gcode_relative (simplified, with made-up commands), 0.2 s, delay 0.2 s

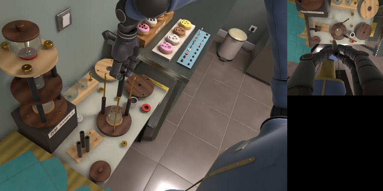R 647 64 1223, 1 -6 -100, 17 -98 6, 8, tips 0 -17 177, 15 14 178, -15 13 178. Camera 298 517 1816, 29 -56 -77, -75 -64 18

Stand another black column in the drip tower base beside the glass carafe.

G91 G1 X0.5 Y-0.1 Z-3.6 A0.0 B0.0 C0.0 S0.0
